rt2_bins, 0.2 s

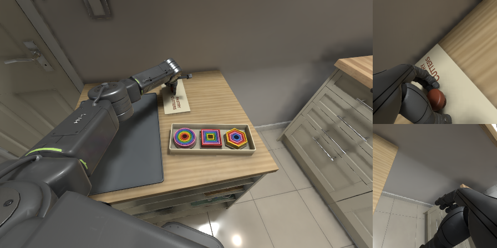R 466 -294 321, 0 0 -100, 100 0 0, 81, tips 13 -10 103, 18 89 104, 3 90 105, -11 90 102, -24 88 86. L 725 295 20, 0 0 -100, -86 -50 0, 46, tips 13 -10 104, 20 -69 106, 5 -68 105, -8 -34 56, -18 -33 50. Base. Head 18 51. Camera 126 24 529, 60 20 -77, 32 -95 0

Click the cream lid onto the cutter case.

0 128 128 128 128 128 128 0 128 128 128 128 128 128 128 128 128 128 128 128 128 128 128 128 128 128 128 128 128 130 128 124 128 128 131 128 128 131 128 128 128 128 128 128 128 128 128 128 128 128
